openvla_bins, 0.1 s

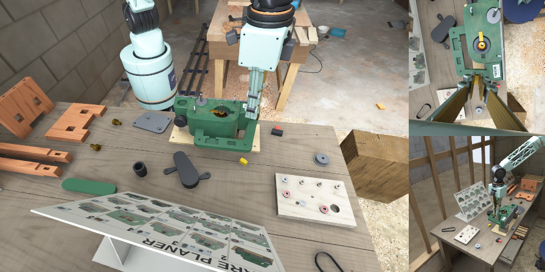R 142 -78 571, 6 65 76, 42 -70 57, 11. Camera 582, -4 -64 -77

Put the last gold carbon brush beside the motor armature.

114 119 129 127 121 119 0
